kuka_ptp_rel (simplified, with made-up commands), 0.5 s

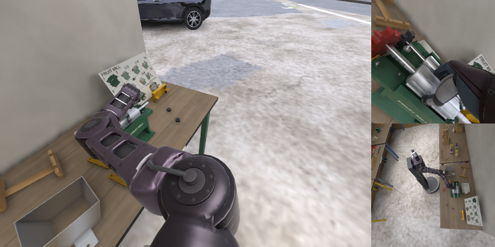R joints 74 17 94 64 -42 -70 -79, 501 -552 172, -4 -6 -100, 98 -20 -3, 43, tips 13 9 104, 18 66 105, 3 65 106, -11 68 103, -23 62 92. Torso joints 760. Base. Head -76 44. Camera 72 -83 685, 18 -70 -69, -97 -25 0

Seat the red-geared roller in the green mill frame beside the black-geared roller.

PTP_REL {A1 -1.00, A2 1.11, A3 0.85, A4 -2.69, A5 0.27, A6 1.57, A7 0.48}
GRIP(28.4)
SET_index({index_x -0.3, index_y -1.3, index_z 0.3})
SET_middle({middle_x -0.4, middle_y 1.8, middle_z 0.2})
SET_little({little_x -1.2, little_y -1.6, little_z -0.1})
SET_torso({t1 -1.2})
